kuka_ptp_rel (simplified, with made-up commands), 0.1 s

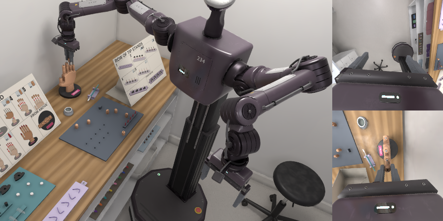R joints 67 98 -87 65 -73 11 -138, 260 -713 1068, 0 0 -100, 28 -96 0, 17. L joints -21 137 18 91 -77 43 114, 473 410 1325, 0 0 -100, 0 -100 0, 110. Torso joints 919. Base. Camera 1032 569 2064, -60 -44 -66, -69 71 15

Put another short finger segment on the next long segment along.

R: PTP_REL {A1 -0.45, A2 -0.37, A3 -0.71, A4 -0.17, A5 1.09, A6 0.45, A7 0.36}
R: GRIP(0.3)
